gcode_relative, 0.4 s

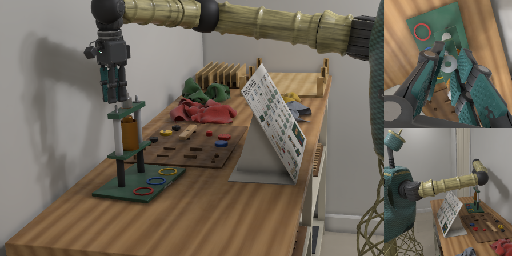R 839 -336 273, 0 0 -100, 13 -99 0, 19. Base. Camera 1359 1244 643, -41 -87 -27, -90 44 -4

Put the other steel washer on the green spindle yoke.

G91 G1 X-0.4 Y2.3 Z-6.5 A-0.1 B-0.2 C0.0 S11.2
